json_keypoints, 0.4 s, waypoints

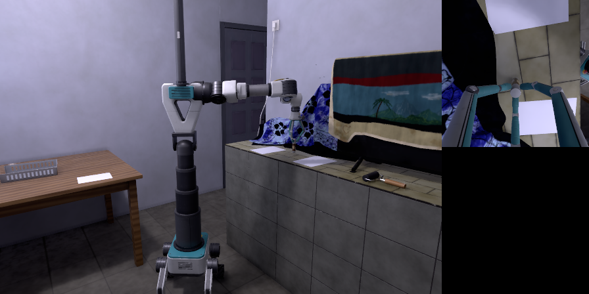R 362 -711 986, 0 0 -100, 4 100 0, 23, tips 0 -17 199, 15 10 199, -16 10 199. Base. Camera -1641 -315 1403, 97 6 -22, 5 -100 -2
{"arm": {"points": [361.6, -711.1, 1106.4, 360.7, -732.9, 986.5, 362.6, -689.9, 986.4], "thumb": [0.0, -17.0, 198.7], "index": [14.7, 10.1, 198.6], "middle": [-16.3, 9.6, 199.2]}, "base": [0.0, 0.0, 0.000]}

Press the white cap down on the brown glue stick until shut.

{"arm": {"points": [361.7, -711.7, 1130.6, 360.4, -739.3, 1010.6, 362.8, -684.3, 1010.6], "thumb": [0.0, -24.5, 199.7], "index": [20.5, 11.8, 199.6], "middle": [-20.9, 12.1, 199.1]}, "base": [0.1, -0.1, 0.000]}
